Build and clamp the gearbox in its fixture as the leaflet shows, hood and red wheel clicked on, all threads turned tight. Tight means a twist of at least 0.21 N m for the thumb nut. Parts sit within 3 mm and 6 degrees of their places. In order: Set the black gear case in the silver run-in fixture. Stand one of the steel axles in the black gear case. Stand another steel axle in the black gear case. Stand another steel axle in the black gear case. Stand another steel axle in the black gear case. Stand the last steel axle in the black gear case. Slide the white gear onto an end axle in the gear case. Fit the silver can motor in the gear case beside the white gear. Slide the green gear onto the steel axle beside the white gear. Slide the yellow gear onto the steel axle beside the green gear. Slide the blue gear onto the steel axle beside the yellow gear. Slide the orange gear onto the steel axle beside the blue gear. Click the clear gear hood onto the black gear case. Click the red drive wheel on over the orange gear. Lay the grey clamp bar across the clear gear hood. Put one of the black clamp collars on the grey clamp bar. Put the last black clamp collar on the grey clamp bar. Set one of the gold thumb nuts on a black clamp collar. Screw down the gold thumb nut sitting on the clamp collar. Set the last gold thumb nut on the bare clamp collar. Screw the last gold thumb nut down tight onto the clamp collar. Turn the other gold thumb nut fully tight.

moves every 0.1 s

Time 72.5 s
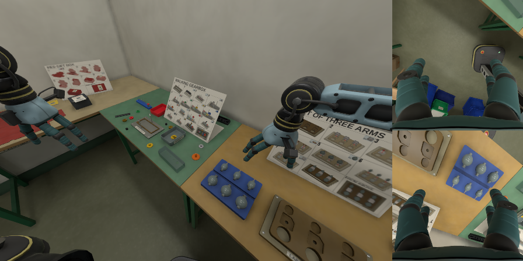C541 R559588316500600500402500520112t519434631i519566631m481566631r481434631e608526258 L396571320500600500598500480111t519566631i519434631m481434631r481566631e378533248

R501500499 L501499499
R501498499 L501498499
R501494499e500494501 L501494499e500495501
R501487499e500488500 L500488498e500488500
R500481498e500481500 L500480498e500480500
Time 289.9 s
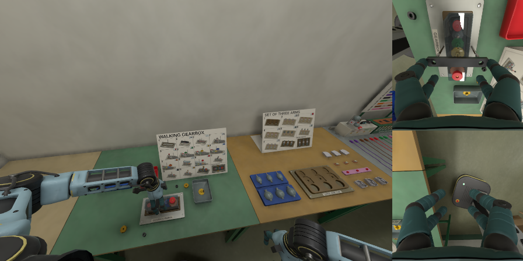C541 R573663266500600499512499401041t519471631i519528631m481528631r481471631e625571225 L457668316509600501486500599103t518559631i519440631m481453633r481547633e391581282

L500505500500500502500
L500506500499499502500
L500506500
L500506499
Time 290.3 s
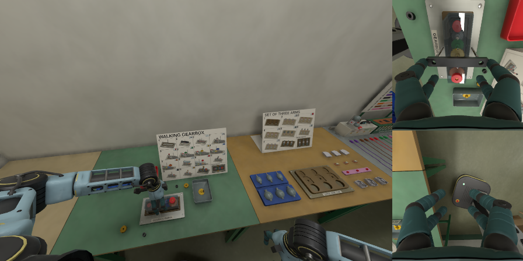C541 R572663266500600499512499401041t519471631i519528631m481528631r481471631e625571225 L457670316507600500485501599103t518559631i519440631m481453633r481547633e392583283

L499505499
L499505499
L500505499
L500506499
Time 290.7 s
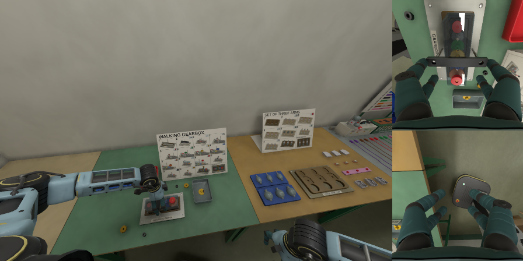C541 R573663266500600499512499401041t519471631i519528631m481528631r481471631e625571225 L457672316507600500485501599103t518559631i519440631m481453633r481547633e393583283

L500506499
L500507499
L500507499
L500507499
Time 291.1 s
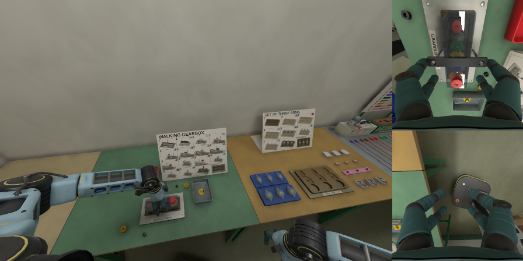C541 R573663266500600499512499401041t519471631i519528631m481528631r481471631e625571225 L457674316507600500485501599103t518559631i519440631m481453633r481547633e394585283

L500507499
L500507499
L499507499
L499506499
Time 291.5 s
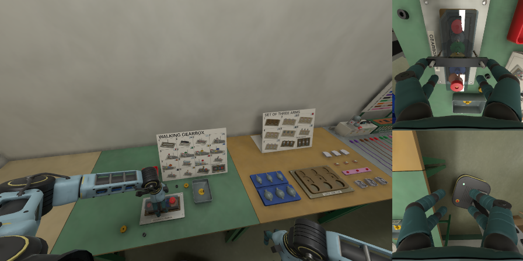C541 R572663266500600499512499401041t519471631i519528631m481528631r481471631e625571225 L457677316507600500485501599103t518559631i519440631m481453633r481547633e395586283

L500505499
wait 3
Lt500493501i500510502
Lt500498501i500503501
Lt500501500i500499500m500499500r500501500
Lt500503500i500497500m500496500r500504500
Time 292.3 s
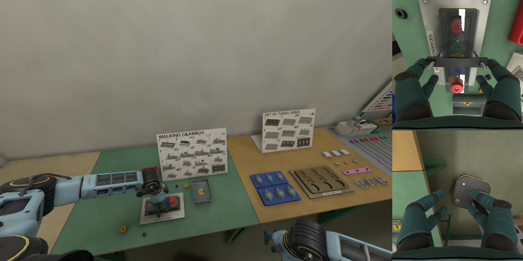C541 R572663266500600499512499401041t519471631i519528631m481528631r481471631e625571225 L458678316507600500485501599106t518560631i519438631m481453633r481547633e395586283

Lt500505500i500496500m500494500r500506500
Lt500506500i500496500m500486499r500515499
Lm500486498r500514498
Lt500501500i500499500m500489498r500512498
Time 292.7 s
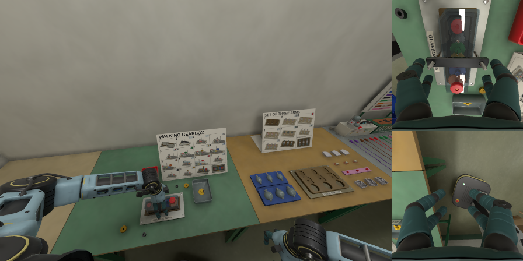C541 R572663266500600499512499401041t519471631i519528631m481528631r481471631e625571225 L458678316507600500485501599111t518567631i519434631m481439633r481560632e395586283

Lm500493498
Lr500504499
L499498499
L499494499
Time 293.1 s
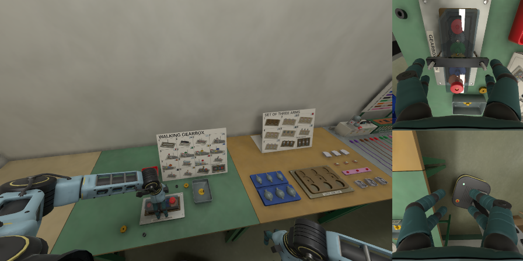C541 R573663266500600499512499401041t519471631i519528631m481528631r481471631e625571225 L457677316507600500485501599111t518566631i519434631m481435631r481565631e395586283

L500487500500502500500
L501478501500508500500
L503472502500517500500e497487506
L505474503500527500500e500488508
